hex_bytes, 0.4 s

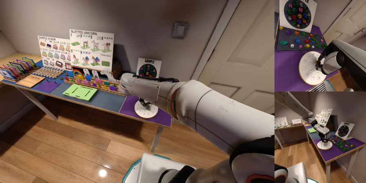R 66 546 424, 0 100 1, 83 -1 55, 7, tips 22 47 177, 22 88 178, 10 63 94, -14 59 84, -31 58 76. Camera 611, 0 71 70, 100 0 0

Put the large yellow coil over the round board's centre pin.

7E57E680D7F38057E0FFF800800800800800800800800800800800800800800800
